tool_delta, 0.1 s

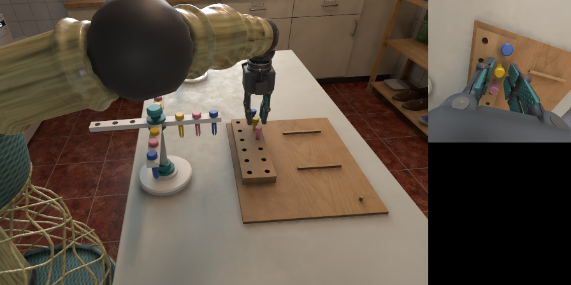R 112 488 750, 0 100 0, 100 0 6, 30. Base. Camera 573, -2 62 79, 100 2 0

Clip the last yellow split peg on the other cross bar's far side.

R500500500500500500470 B500500500
